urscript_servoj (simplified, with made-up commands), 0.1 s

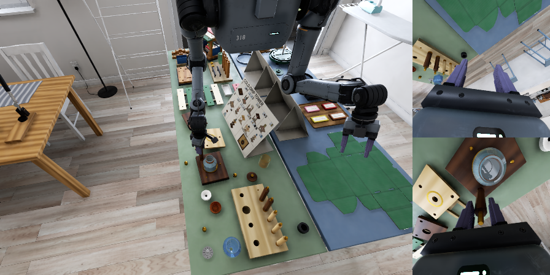R joints -36 -5 8 116 -2 -80 112, 215 -279 132, 0 -1 -100, 87 -50 1, 34. L joints 6 -6 11 117 -21 -98 -39, 506 272 369, 42 2 -91, 66 68 32, 60. Torso joints 786. Base. Camera 811 -326 974, -62 8 -78, 18 98 -3
right: servoj([-0.6199, -0.0855, 0.1404, 2.0173, -0.0330, -1.3885, 1.9581])
right: rq_move(163)
left: servoj([0.1001, -0.1043, 0.1989, 2.0457, -0.3710, -1.7065, -0.6769])
left: rq_move(91)
set_torso([0.786])
set_base([0.000, 0.000, 0.0000])

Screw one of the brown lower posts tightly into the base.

right: servoj([-0.6121, -0.0896, 0.1942, 2.0134, -0.2448, -1.3894, 1.6930])
